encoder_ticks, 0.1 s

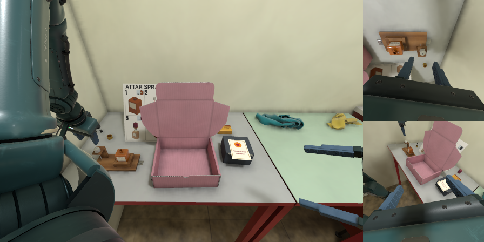R joints 31 28 -13 121 -90 85 -55, 403 -69 282, 9 89 -45, 91 10 39, 110. L joints 150 18 121 127 79 15 70, 234 559 179, 14 30 -94, -40 89 22, 48. Torso joints 463. Base. Head 35 36. Camera 100 50 556, 66 46 -59, 57 -82 0
2399,2368,1902,3424,1021,3018,1421,110,3749,2251,3423,3488,2949,2219,2848,48,463,0,0,2048,2441,2463

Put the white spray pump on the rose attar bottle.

2398,2369,1903,3423,1023,3019,1420,110,3751,2250,3423,3490,2950,2218,2847,48,463,-3,9,2038,2440,2463
